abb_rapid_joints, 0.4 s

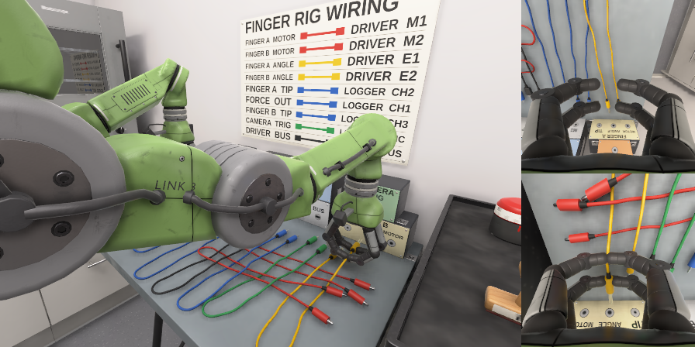R joints 6 6 54 39 136 124 41, 566 -250 28, -1 0 -100, 0 100 0, 0, tips 18 -6 130, 18 5 130, -18 12 128, -18 -10 129. L joints 3 -25 90 49 118 151 25, 473 216 132, 0 0 -100, 0 100 0, 20, tips 18 18 131, 18 -18 131, -18 -18 131, -18 18 131. Torso joints 718. Base. Camera 86 -402 370, 73 61 -32, 65 -76 1
T_ROB_R: MoveAbsJ [6.0,6.3,54.0,39.3,136.3,124.4,40.5], vmax, fine, tool0;
T_ROB_R: g_MoveTo 0.0;
T_ROB_R: Set_thumb [18.2,-6.3,129.7];
T_ROB_R: Set_index [18.4,5.2,129.5];
T_ROB_R: Set_middle [-18.4,11.8,128.4];
T_ROB_R: Set_ring [-18.4,-10.1,129.0];
T_ROB_L: MoveAbsJ [2.9,-24.8,89.7,49.2,118.0,150.5,24.9], vmax, fine, tool0;
T_ROB_L: g_MoveTo 20.4;
T_ROB_L: Set_thumb [18.4,18.4,130.9];
T_ROB_L: Set_index [18.4,-18.1,130.7];
T_ROB_L: Set_middle [-18.4,-18.1,130.7];
T_ROB_L: Set_ring [-18.4,18.1,130.7];
Set_torso [718.3];
Set_base [0.0,0.0,0.0];

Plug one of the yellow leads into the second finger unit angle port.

T_ROB_R: MoveAbsJ [5.5,14.7,46.3,35.8,139.2,119.5,44.3], vmax, fine, tool0;
T_ROB_R: Set_thumb [18.4,10.3,116.7];
T_ROB_R: Set_index [18.4,-19.4,109.3];
T_ROB_R: Set_middle [-18.4,-11.9,112.3];
T_ROB_R: Set_ring [-18.4,14.0,111.6];
T_ROB_L: MoveAbsJ [2.9,-25.2,89.9,49.4,117.9,150.6,24.8], vmax, fine, tool0;
T_ROB_L: g_MoveTo 20.5;
T_ROB_L: Set_thumb [18.4,18.3,131.0];
T_ROB_L: Set_index [18.4,-17.6,130.6];
T_ROB_L: Set_middle [-18.4,-17.6,130.6];
T_ROB_L: Set_ring [-18.4,17.6,130.6];
